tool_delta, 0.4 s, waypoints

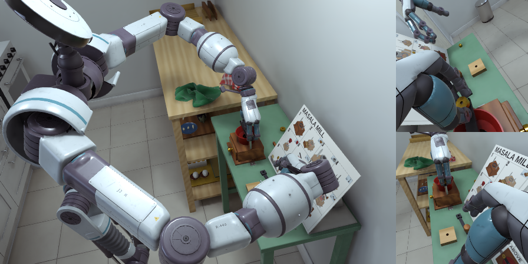R 177 919 827, -53 82 20, 36 0 93, 119, tips 21 -14 152, 30 130 154, 6 130 154. L 123 960 1132, 0 100 1, -24 -1 97, 17, tips 22 -38 153, 34 -76 154, 9 -76 154. Base. Camera 1111, -7 63 77, 99 11 0

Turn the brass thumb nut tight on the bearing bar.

R499499500500500500500t500500500i500500500m500500500 L501499499500501586485t499485496i499506498m500507497 B500500500
